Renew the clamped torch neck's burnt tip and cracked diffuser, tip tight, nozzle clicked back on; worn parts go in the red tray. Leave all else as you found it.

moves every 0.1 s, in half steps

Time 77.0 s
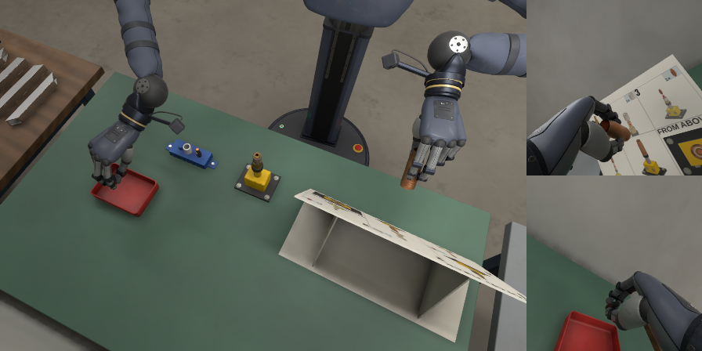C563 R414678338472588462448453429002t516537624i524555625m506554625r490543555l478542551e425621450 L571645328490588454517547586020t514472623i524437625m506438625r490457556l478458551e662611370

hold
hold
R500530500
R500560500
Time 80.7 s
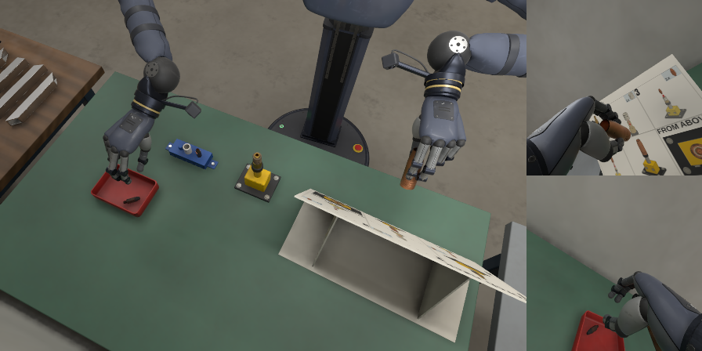C563 R429670341480592467452461421029t515525624i524569625m506569625r490540566l479539560e424615451 L571645328490588454517547587020t514472623i524437625m506438625r490457556l478458551e662612370

R590458511514484493500
R594462512515484491500
R594464511515484491500
R594466511517484492500e508474469
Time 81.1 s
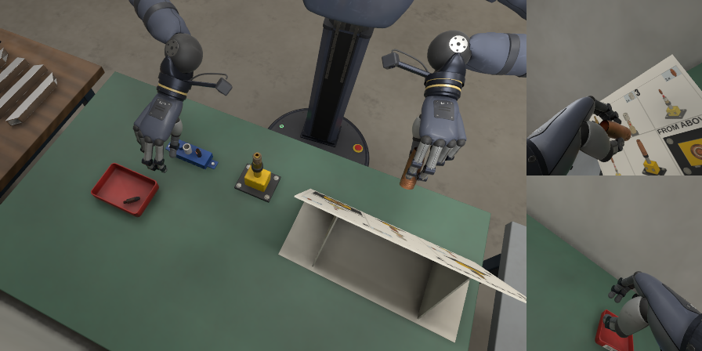C563 R450661344488596475460472413029t515525624i524569625m506569625r490540566l479539560e424611447 L571645328490588454517547586020t514472623i525437625m506438625r490457556l478458551e662612370

R594468511516484494500e512474462
R594468512516484494500e515474460 Le500498500
R596472513516484494500e518474457
R598476513518484494500
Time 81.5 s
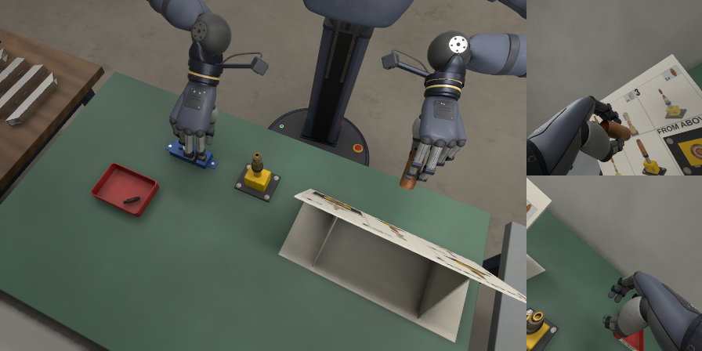C563 R471654347495599486470485406029t515525624i524569625m506569625r490540566l479539560e427605439 L571645328490588454517547587020t514472623i525437625m506438625r490457556l478458551e662612370

R598482512518484494500
R594488511516484496500
R580504511513486497500
R560518508511490497500
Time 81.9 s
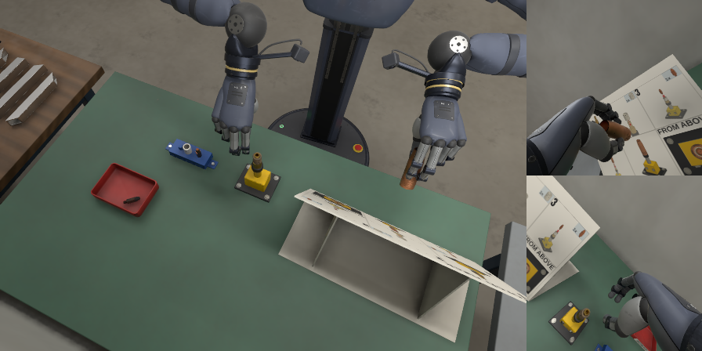C563 R491653350499600497481497402029t515525624i524569625m506569625r490540566l479539560e433603427 L571645328490588454517547586020t514472623i525437625m506438625r490457556l478458551e662612370

R532530504
R508534502
R499522502500498500500
hold
